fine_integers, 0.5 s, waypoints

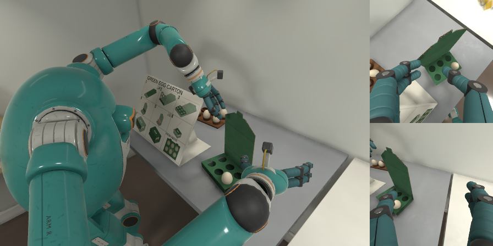R 506 -362 254, 71 60 -37, 68 -72 15, 126, tips 0 -75 145, 12 74 147, -12 74 146. L 485 -70 258, 49 -18 -85, -43 -90 -6, 39, tips 0 29 146, 12 -27 147, -12 -28 147. Base. Camera 204 -693 644, 20 82 -54, 96 -27 -6
50572,-36242,25400,-21549,-9907,-15568,12610,0,-7504,14515,1152,7370,14671,-1151,7360,14635,48543,-6982,25826,28839,-6708,8318,3947,0,2909,14579,1151,-2723,14665,-1151,-2773,14699,0,0,0

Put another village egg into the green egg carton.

50618,-36241,25385,-21564,-9909,-15558,12610,0,-7564,14536,1151,7360,14675,-1152,7360,14675,54372,3670,25864,29508,-4441,8186,3936,0,2890,14578,1151,-2733,14659,-1152,-2810,14692,-5,9,-1
